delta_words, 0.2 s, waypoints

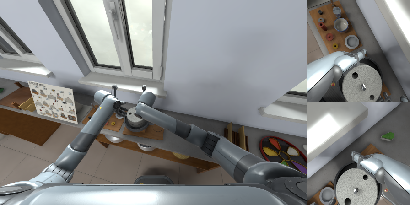R -92 580 420, -70 67 23, 71 68 19, 7, tips 71 87 86, 30 109 119, 6 111 128, -18 106 121. L -164 577 418, 79 60 13, 61 -76 -24, 7, tips 71 -87 86, 30 -110 119, 6 -112 127, -18 -105 122. Base. Head 0 50. Camera 781, 0 77 64, 100 0 0

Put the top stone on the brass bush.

R up 7 near 3 tipleft 4 close 7t500500500i500499500m500483503r503469503 L up 4 near 3 tipright 4 close 7t500500500i500500500m500523504r502523503 B500500500 E501500
